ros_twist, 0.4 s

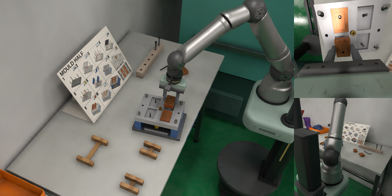R 462 354 997, 4 4 -100, 99 16 5, 44. Base. Camera 140 1263 1991, 30 -63 -72, -90 -43 0

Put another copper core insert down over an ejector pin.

twist: {linear: {x: 0.000, y: 0.002, z: -0.023}, angular: {x: 0.00, y: 0.00, z: 0.00}}
gripper: {position: 0.034}
cmd_vel: {linear: {x: 0.000, y: 0.000}, angular: {z: 0.000}}
